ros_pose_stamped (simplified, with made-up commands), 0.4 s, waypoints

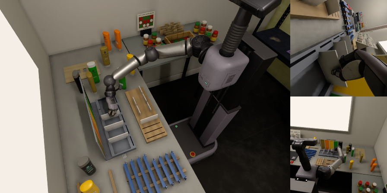R 639 -118 35, 39 9 -92, -11 99 5, 0, tips 12 34 104, 19 45 105, 5 43 105, -9 36 47. Base. Camera 677 472 955, -24 -55 -80, -92 39 1
pose: {position: {x: 0.6386, y: -0.1177, z: 0.0355}, orientation: {x: -0.048, y: 0.977, z: 0.035, w: 0.203}}
gripper: {position: 0.0000}
thumb: {thumb_x: 0.0117, thumb_y: 0.0337, thumb_z: 0.1039}
index: {index_x: 0.0186, index_y: 0.0446, index_z: 0.1049}
middle: {middle_x: 0.0047, middle_y: 0.0433, middle_z: 0.1049}
ring: {ring_x: -0.0086, ring_y: 0.0360, ring_z: 0.0470}
base: {forward: 0.0000, left: 0.0000, turn_left: 0.000}

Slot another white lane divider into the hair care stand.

pose: {position: {x: 0.6394, y: -0.1173, z: 0.0329}, orientation: {x: -0.050, y: 0.978, z: 0.034, w: 0.198}}
thumb: {thumb_x: 0.0128, thumb_y: 0.0639, thumb_z: 0.0868}
index: {index_x: 0.0161, index_y: 0.0279, index_z: 0.0962}
middle: {middle_x: 0.0037, middle_y: 0.0254, middle_z: 0.0929}
ring: {ring_x: -0.0086, ring_y: 0.0360, ring_z: 0.0469}
base: {forward: 0.0001, left: 0.0000, turn_left: 0.000}
